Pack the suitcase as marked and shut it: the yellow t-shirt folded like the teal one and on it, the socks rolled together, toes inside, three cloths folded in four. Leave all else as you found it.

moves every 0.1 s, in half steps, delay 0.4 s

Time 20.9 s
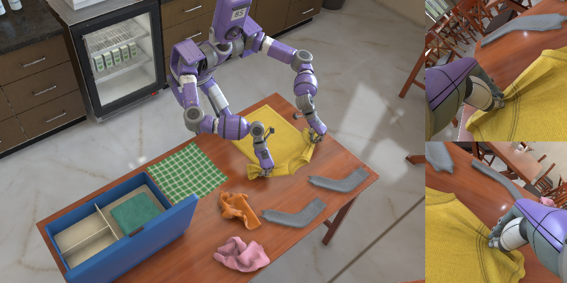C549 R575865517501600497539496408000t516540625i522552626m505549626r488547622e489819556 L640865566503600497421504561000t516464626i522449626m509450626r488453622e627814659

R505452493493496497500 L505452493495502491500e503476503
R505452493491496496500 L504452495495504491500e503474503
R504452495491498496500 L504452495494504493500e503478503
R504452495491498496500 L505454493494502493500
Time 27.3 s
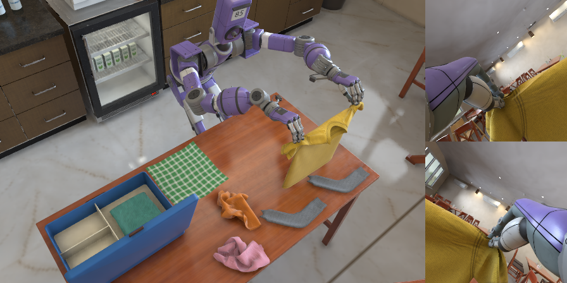C549 R591773491547564440539424449000t516540625i522552626m505549626r488547622e494792556 L656773541546564439461577551000t517463626i522449626m509449626r488453622e623787654

hold
hold
R498510499 L500510500
R497522501 L499524502
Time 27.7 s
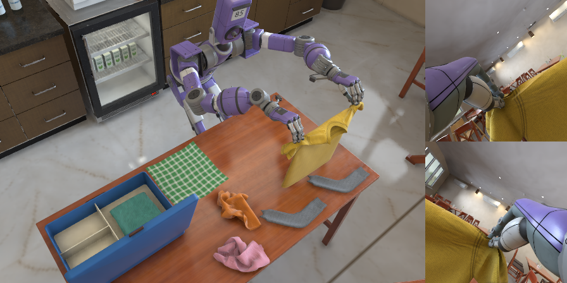C549 R591773491547564440539424449000t516540625i522552626m505549626r488547622e494792556 L656773541546564439461577551000t517463626i522449626m509449626r488453622e623787654

R497534503502500501500 L496534505502498501500
R493540506 L493540508
R492542510503500503500 L492540510503500503500
R488540513503500503500 L491542511503502503500
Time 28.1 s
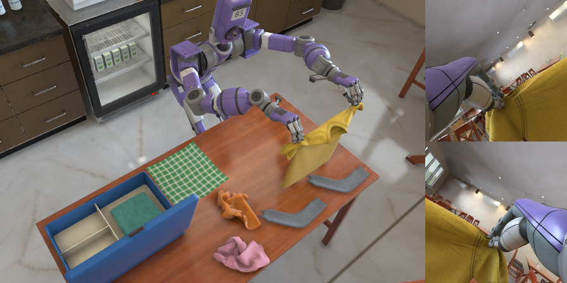C549 R591774491547564439540424449000t516540625i522552626m505549626r488547622e494792555 L656774541546564439461577551000t517463626i522449626m509449626r488453622e623787654

R486536518503498503500 L487538516504502501500
R481538520505498504500 L483538521506502502500e513512527
R479538524505498504500e467512497 L479536526505502504500e514508529
R479538526505498504500 L480538529505502504500
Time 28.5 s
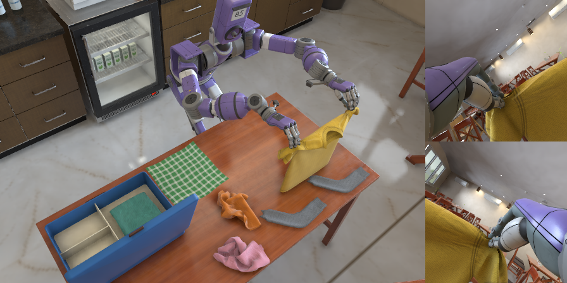C549 R589784493546566441541425448000t516540625i522552626m505549626r488547622e490799554 L654784543545566440460575553000t517463626i522449626m509449626r488453622e626793657

R477540530507496505500 L479542530507504505500
R474546533509496506500 L476546531509506506500
R473546534508496507500 L473544534509504506500
R472546536508494507500 L472546536509504506500
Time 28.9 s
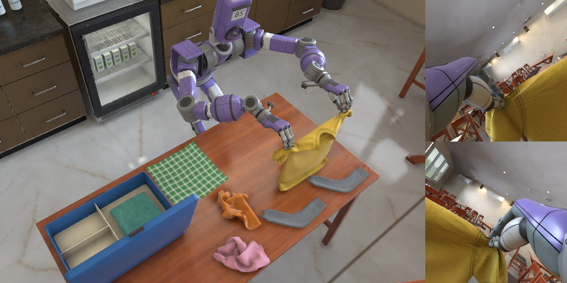C549 R585792498545569443543428446000t516540625i522552626m505549626r488547622e483802553 L650792549543569442459572556000t517463626i522449626m509449626r488453622e629796663

R470548537508494507500 L472548538509504506500e510506539
R469548539508496507500 L471550540509506506500e510506541
R468550541508496507500 L469548544509506506500e507514535
R468550543509494506500 L468550543510504506500e506516533
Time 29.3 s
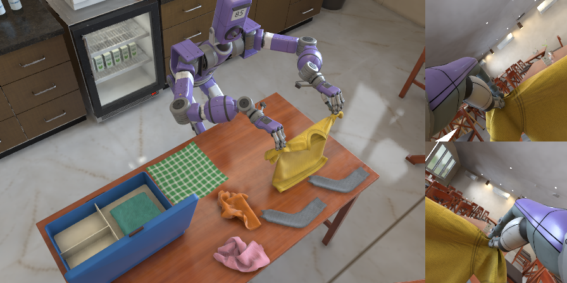C549 R579803506543574449549433444000t516540625i522552626m505549626r488547622e474806554 L644803556538574445458567561000t517463626i522449626m509449626r488453622e631800670

R466552542509494506500 L468552543509504506500e504514532
R466550542508496507500 L468550543509506506500
R468550543508496507500e461502510 L468550543509506506500
R468548541508494507500 L470550542509504506500
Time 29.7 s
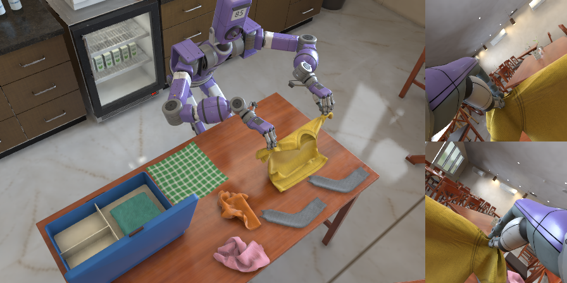C549 R572814515541579455554439442000t516540625i522552626m505549626r488547622e465809555 L637814566533579448458561567000t517463626i522449626m509449626r488453622e633803679

R469546539508494507500 L471548540509504506500
R472546538508494507500 L469546539509506504500
R472546536506494507500 L472546538509506504500
R470546537506494507500 L472546538509506506500
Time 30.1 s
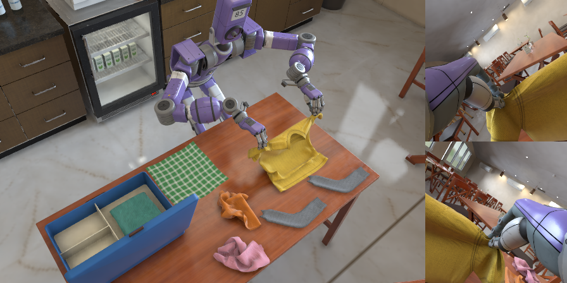C549 R565824524539583460558444441000t516540625i522552626m505549626r488547622e458811557 L631823574529582451458557571000t517463626i522449626m509449626r488453622e634805685

R470546537508494507500 L472546538510506506500
R472546536508496507500 L472546536509506504500e498502525
R472546536506496507500 L472546536509506504500
R470544537506494507500 L472544536509506504500
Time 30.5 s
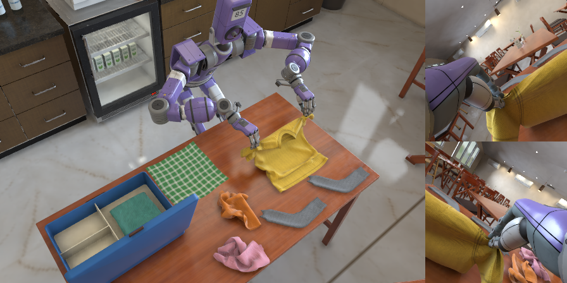C549 R558835534536587466564451441000t516540625i522552626m505549626r488547622e449813560 L623835584523587456459550577000t517463626i522449626m509449626r488453622e634809693

R470544537507494509500 L472544538509506504500
R473542534505494509500 L472544536509506506500
R481534527504496506500 L480534529507504505500
R485524520505496504500 L486524518506502502500
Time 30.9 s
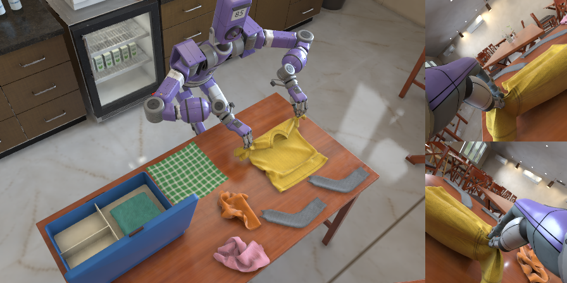C549 R551845542533590472569457441000t516541625i522552626m505549626r488547622e442814563 L617845592519590461461543582000t517463626i522449626m509449626r488453622e633811699

R492514510 L492514510
R497504503
hold
hold
